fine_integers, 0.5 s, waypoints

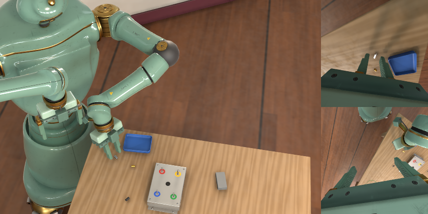R 479 -107 271, 0 0 -100, 0 100 0, 110. L 483 56 29, 27 6 -96, -24 97 0, 30. Camera 1483 -360 1502, -56 34 -75, 51 86 1
47910,-10745,27100,-23,-31400,5,11000,48258,5595,2867,-3504,28437,427,3040

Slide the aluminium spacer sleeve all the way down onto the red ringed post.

47907,-10732,27103,-21,-31407,5,11000,48256,5676,1250,-3503,28435,428,3040
